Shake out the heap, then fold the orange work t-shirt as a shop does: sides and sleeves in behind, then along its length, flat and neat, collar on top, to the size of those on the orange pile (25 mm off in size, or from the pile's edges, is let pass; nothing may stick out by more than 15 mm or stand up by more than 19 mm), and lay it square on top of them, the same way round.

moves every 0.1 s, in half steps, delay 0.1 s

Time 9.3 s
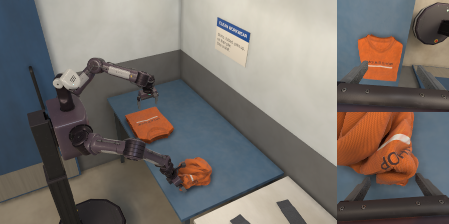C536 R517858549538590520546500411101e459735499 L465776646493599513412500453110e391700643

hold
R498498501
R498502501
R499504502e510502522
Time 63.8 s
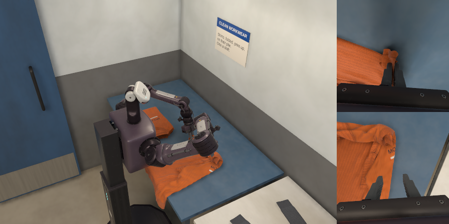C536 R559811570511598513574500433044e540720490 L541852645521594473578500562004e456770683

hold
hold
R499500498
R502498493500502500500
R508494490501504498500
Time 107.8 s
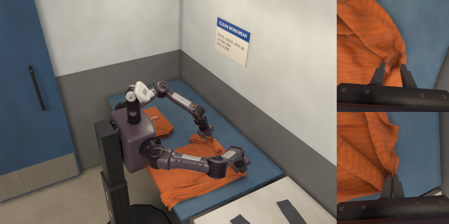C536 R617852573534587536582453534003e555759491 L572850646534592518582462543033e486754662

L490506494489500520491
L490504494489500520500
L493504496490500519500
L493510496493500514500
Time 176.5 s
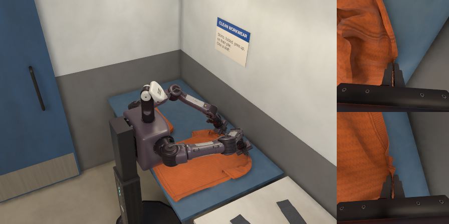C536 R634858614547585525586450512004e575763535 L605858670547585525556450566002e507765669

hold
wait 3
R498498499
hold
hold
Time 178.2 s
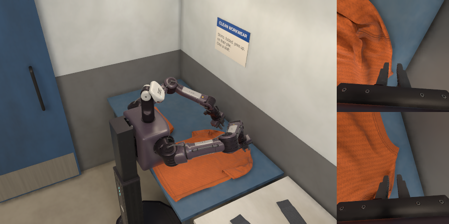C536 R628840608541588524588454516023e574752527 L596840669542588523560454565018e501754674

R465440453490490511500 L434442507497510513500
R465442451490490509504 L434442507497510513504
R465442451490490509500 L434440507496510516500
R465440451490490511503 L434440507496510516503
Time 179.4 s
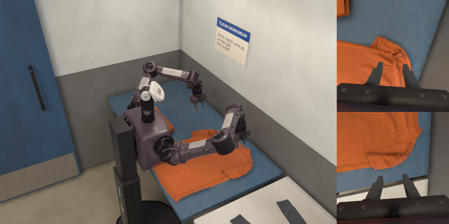C536 R606801576517598511588480543043e562730502 L553801674517598509584481551043e469728682

R480466472493496506500e478468502 L462466506498506509500e481468482
R487478481495496503500e481474507 L472478503500504506500e489474482
R493488489e489484507 L486488502
hold
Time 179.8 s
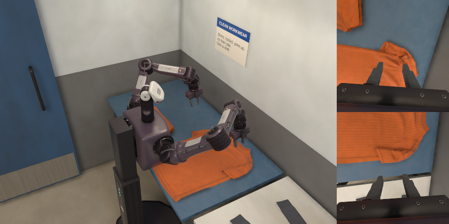C536 R603794570513599507587485548043e556722501 L545794675512599507587486548043e462720678

hold
L498500499
L498498499
R498488499e502492506 L496488499e506490498
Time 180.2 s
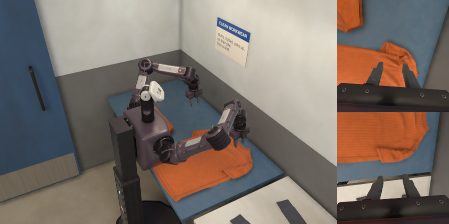C536 R603794570513599507587486548043e556722501 L545794675512599507587486548043e462720678

R498474499e502476508 L498474499e506476498
R496460501e502464508 L498462499e508464498
R496452499e502458508 L498452499e507458496
R498450499e502456508 L498450499e507456496
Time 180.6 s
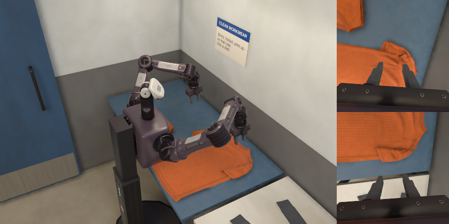C536 R603788570513599507587486548043e555717501 L545787675512599507587486548043e462715678

R498452499e502458508 L498452499e508458498
R498458501e504460507 L498460501e508460498
R498458501e504460507 L498460501e508460498
R498460499e504460507 L498458499e506460498
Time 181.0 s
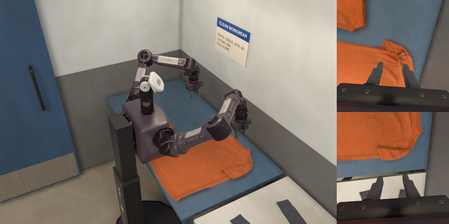C536 R603778570513599507587486548043e555707501 L545777676512599507587486548043e462705677

R498460499e503460505 L498460499e506462500
R498468499e505462505 L496468499e507464502
R498482499e505474505 L496482499e507474502
hold
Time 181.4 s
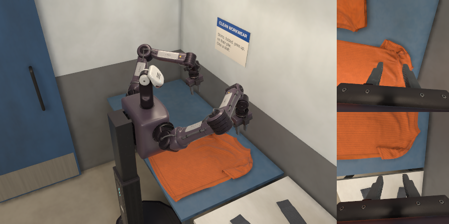C536 R603770570513599507587485548043e555698501 L545770675512599507587486548043e462697678

hold
hold
hold
hold
B499500497
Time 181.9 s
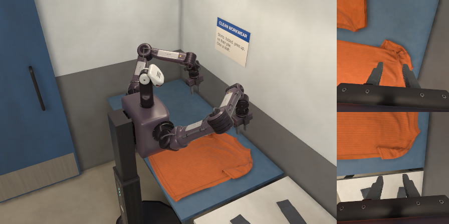C536 R603770570513599507587486548043e555697501 L545770676512599507587486548043e462695678

L498498499 B497501490
R498498499 B495502481
B492503472
B490503463
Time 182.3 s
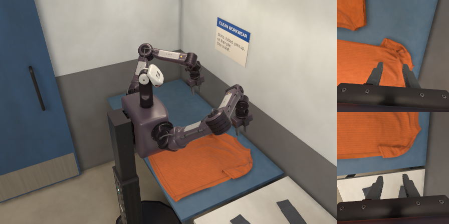C536 R602770566513599506588486545043e552697498 L548770673512599507588486545043e464695678

B487504454
B485505447
B484507440
B482507435
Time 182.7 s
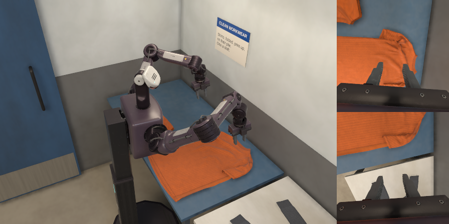C536 R595770545514599505593486533043e536697485 L556770659513599505594486532043e474695675

B481507430
B480508426
B479509423
B478509421
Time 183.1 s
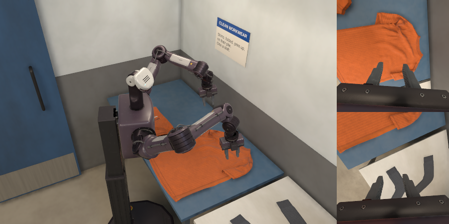C536 R578770516514599502598486512043e508697469 L565770635514599502598486512043e488695669

B479508421
B479508422
B479508424
B480508427
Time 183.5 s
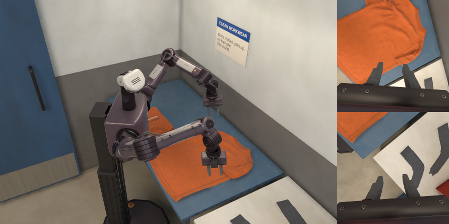C536 R553770488514599498598486487043e473697460 L568769606514599499598486487043e502695658

B482508431
B483507436
B484506442
B486505450
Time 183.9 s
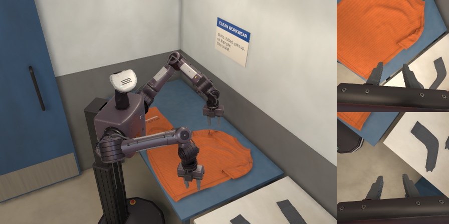C536 R528770470514599496594486469043e442697458 L566769584513599496594486469043e513695645

B488504458
B491503466
B493502474
B496501484
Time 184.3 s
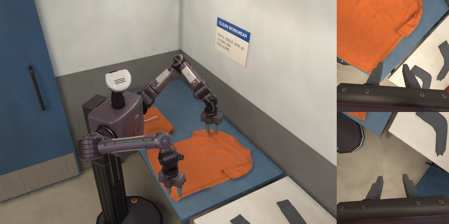C536 R505770460513599493588485454043e422697461 L561769566513599494588486454043e517695637

B498501493
hold
hold
hold
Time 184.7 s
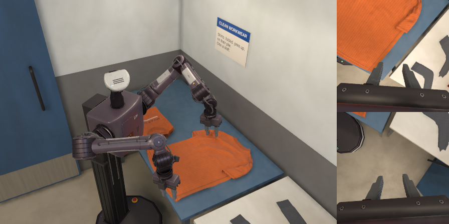C536 R501770458513599493586486452043e417697462 L560770563512599494586486451043e518695635

hold
hold
hold
hold
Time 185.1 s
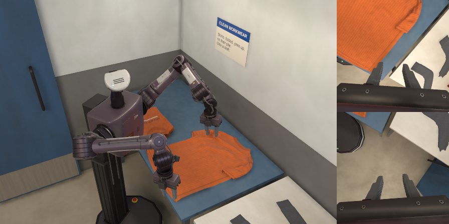C536 R501770459513599493586486452043e417697462 L560770563512599494586486452043e518695635

hold
R499508511502502499500 L502508501
R501520520502504499500 L509518502501502498500
R504534532504506499500 L517530502503506497500
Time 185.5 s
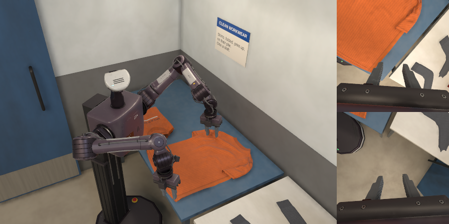C536 R501771460513599494586486451043e417698462 L561771563513599494586486451043e519696635

R505544542506508498500 L523538500503506495500
R505554550508510498500 L527548499503506495500
R506560556508510498497 L531554500503508495497
R507562558508512500500 L533556500503508495500
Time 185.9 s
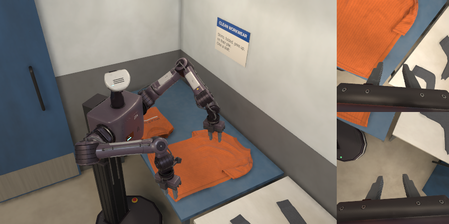C536 R503782469513599497582488444043e420702459 L567781563515599496583485447043e522699632

R507562560508512500500e534520495 L531554500504508493500e526532481
R507562560508510498500e534520497 L531556500504508493500
R507562558510510497500e534524495 L532556502503508495500e526538481
R507562558510512497500 L531554500502508493500e529548484
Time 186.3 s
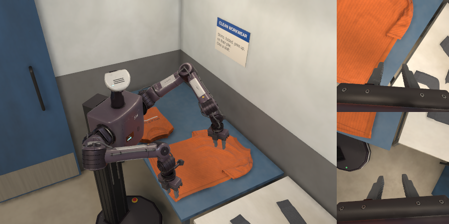C536 R505797482513599502577491437040e426706458 L574794562519598498579483441040e527705629

R507562558508512498500 L533554500502508493500e527548483
R507562558508512498500 L533556500505508495500e526550481
R507562558508512498500 L531556500505510495497e523544476
R508562556508514498500 L533560502507512496500
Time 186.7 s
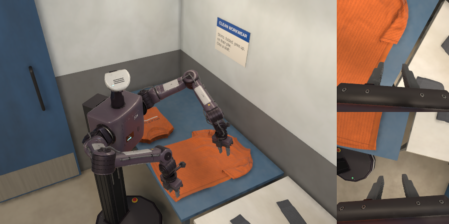C536 R507811495515599507570494429040e435712457 L582806562523597500574482435040e532715626

R506560556506514498497 L538564503512516497500e517542454
R507560558504514499500 L538566503514518496500e519556454
R507562558504516499500 L538566503514518498497e514556451
R509562558504516499500 L538566504514518498500e510554444
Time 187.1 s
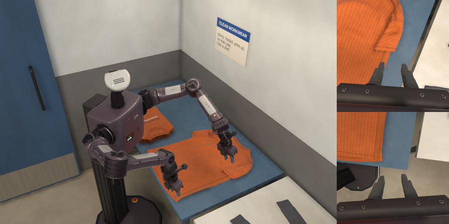C536 R509825508516598509562497421037e446720460 L591821563525597506565488425034e536724618

R506560554504516499500 L538566504514518498500e506556443
R505554550504514499500 L534558504514516498500e502562446
R505546542504512499500 L527548501512514497500e499558457
R502534532504510499500 L519536501508510498500
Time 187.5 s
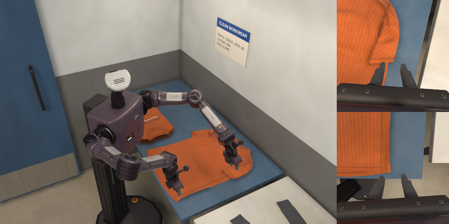C536 R511839520517598510552499415037e456729465 L600836563526596513555496417034e538736607

R500522523501506498500 L513524503506506498500
R499510513 L504510501
R499502502500502500500
L496498501500500500500
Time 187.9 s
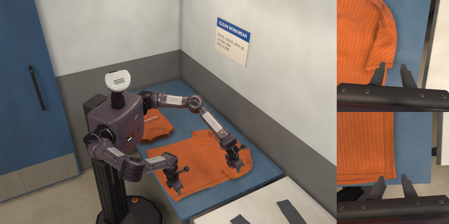C536 R512843524518598510549500413037e460734467 L603841563527595515552499414034e537742602

hold
hold
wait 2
L495496503
hold
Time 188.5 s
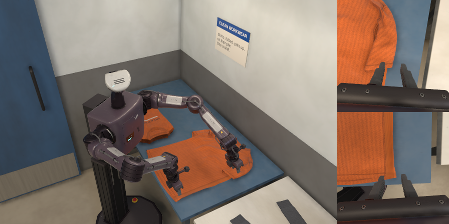C536 R512843524518598510548500412037e460735467 L603841563527595515551499414034e537743602

hold
L496498499
hold
hold
R498504501 L496504501
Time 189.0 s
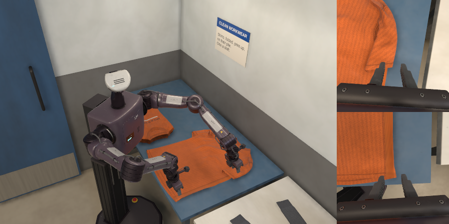C536 R512843524518598510548500412037e460735467 L603840563527595515551499414034e537742602

R498510501 L498510501500500500497
R498516501 L500516500
R500520500 L500520500
R500526500 L499526498
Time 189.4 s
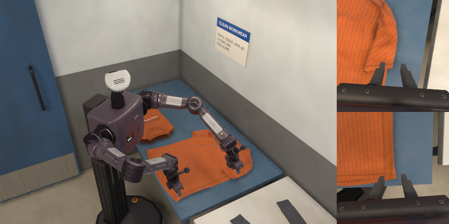C536 R512846524518598510548500412037e461736468 L603844563527595515552499414034e537744601

R500528500500498500497 L499532498499502498496
R500530500e511514510 L499532498
R502528499 L499532498
R500528500 L499532498e488544476
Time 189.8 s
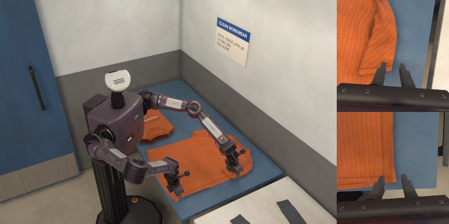C536 R513852524518598510549500413034e463740469 L604851563527595515551499414029e536749599

R498530501 L498532501
R498526501 L497528503
R496522499e497530497 L496522501
R498516499e495530495 L494516502
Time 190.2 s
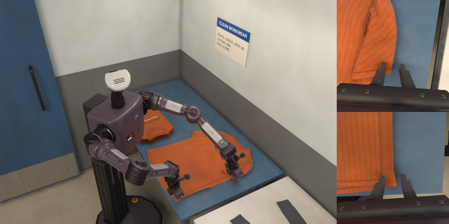C536 R513859524518598510549500413034e464744470 L604858562527595515551499414029e535756596

R498510499e495522495 L496510501
R500504500e497510497
L494504502
R498502501
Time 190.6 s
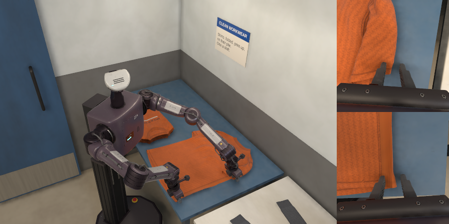C536 R513861524518598510549500413034e463748469 L604860562528595515551499414029e533759594

hold
R498502501499500498496 L494504502500500500495
hold
R498502501500500500500
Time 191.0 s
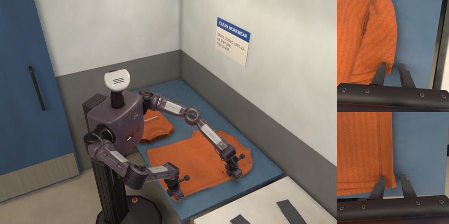C536 R513861524519598510549500413034e463748469 L604860562528595515551499414029e533759593

hold
R500502500500500500494 L496504501498500501496
R498502501 L495504503
R497502503498500501492 L495504503498500501496
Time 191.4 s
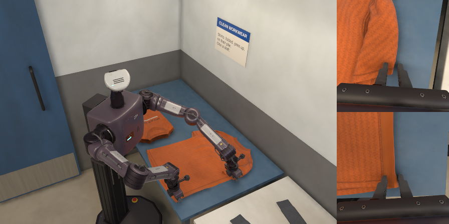C536 R513861524518598511549501413024e463748469 L604860563527595515551499414021e533759593

R497502505 L495504505
R497502505500500500495 L495504505500500500496
R495502505 L493504506
R495502505 L493504506
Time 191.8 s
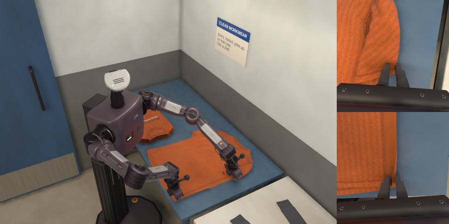C536 R512861525518598510549500413012e463749469 L604860563527595515551499414013e534758594

R495502505 L493504506
R494502508500500500494 L492504508500500500487
R492502510500500500494 L490504511
R492502510 L490504511
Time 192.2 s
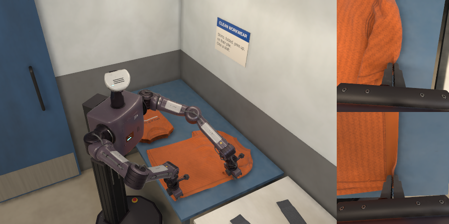C536 R512861526518598510549500413003e463749469 L603860564527595515551499414002e534758596

R492502508 L490504511
hold
hold
hold
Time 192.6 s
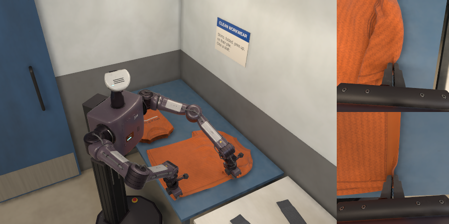C536 R511861527518598510549500413003e464749470 L603860565528595515551499414002e535757598

hold
L497498503498498499500
L500492500495494495500
L506484498493492489500
L509476496492490486500
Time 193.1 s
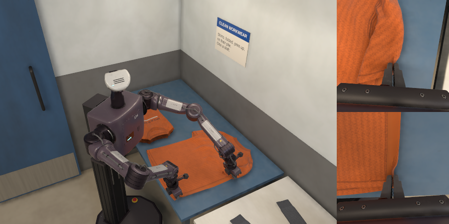C536 R511861527518598510549500413003e464749470 L603859565529595514553496415002e536756600

L510474491488486485500
L513474488485484483500
L521482486483484484500
L525494483482484486500
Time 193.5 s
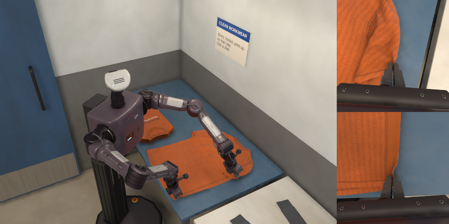C536 R511861527518598510549500413003e464749470 L607854562540591508561480423002e538753607

L525500483480484487500
L525498483478484487500
L527496485478486487500
L527498485480486487500
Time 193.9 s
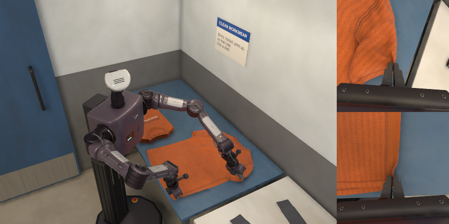C536 R511861527518598510549500413003e464749470 L613854558548588500567463435002e538755609

L527498485480484489500
L528498487479484489500
L529502491477484491500
L531504494477486491500
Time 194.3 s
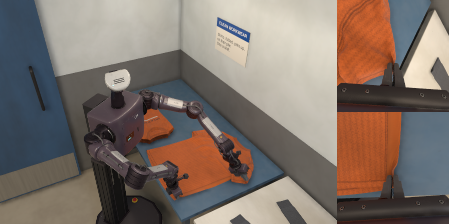C536 R511861527518598510549500413003e464749470 L619854556555583493570450449002e537758610

L531504494476486494500
L530504494476486494500
L528502495480486493500
L522502498482488494500
